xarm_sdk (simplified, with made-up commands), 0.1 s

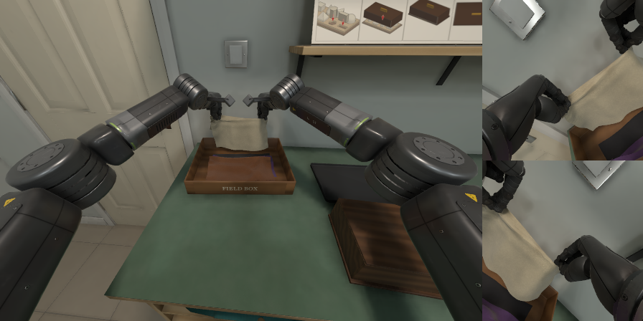R 808 -86 176, 43 0 -90, 88 20 42, 0, tips 16 50 119, 25 50 126, 5 36 119, -10 43 56, -22 42 51. L 807 98 178, 44 0 -90, -88 21 -43, 0, tips 16 -41 122, 24 -46 124, 6 -42 123, -10 -43 56, -22 -42 51. Base. Head 0 26. Camera 177 0 413, 81 0 -59, 0 -100 0
right.set_servo_cartesian([807.6, -86.4, 176.4, 154.9, 4.8, 100.5])
right.set_gripper_position(0)
right.move_thumb(15.9, 50.0, 119.1)
right.move_index(25.5, 49.8, 125.5)
right.move_middle(4.9, 36.3, 119.3)
right.move_ring(-9.7, 42.6, 55.8)
right.move_little(-22.0, 41.8, 51.2)
left.set_servo_cartesian([806.6, 98.2, 178.3, -154.5, 5.1, -101.0])
left.set_gripper_position(0)
left.move_thumb(16.0, -41.2, 122.2)
left.move_index(23.8, -46.2, 124.3)
left.move_middle(5.7, -42.2, 122.9)
left.move_ring(-10.3, -43.2, 56.0)
left.move_little(-22.1, -42.0, 51.2)
base.move(0.0, 0.0, 0.0)
head.move(0.1, 25.7)

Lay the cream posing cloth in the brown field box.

right.set_servo_cartesian([812.6, -86.9, 169.2, 154.8, 4.9, 100.5])
right.set_gripper_position(2)
right.move_thumb(18.2, 63.7, 111.0)
right.move_index(19.2, 35.1, 118.7)
right.move_middle(4.6, 33.2, 117.4)
right.move_ring(-9.8, 42.8, 55.4)
right.move_little(-21.5, 41.4, 51.9)
left.set_servo_cartesian([811.7, 98.4, 171.1, -154.4, 5.2, -101.0])
left.move_thumb(18.9, -64.2, 111.2)
left.move_index(18.2, -32.7, 117.3)
left.move_middle(4.7, -33.2, 116.5)
left.move_ring(-10.8, -42.8, 55.4)
left.move_little(-21.5, -41.4, 51.8)
base.move(0.0, -0.1, 0.0)
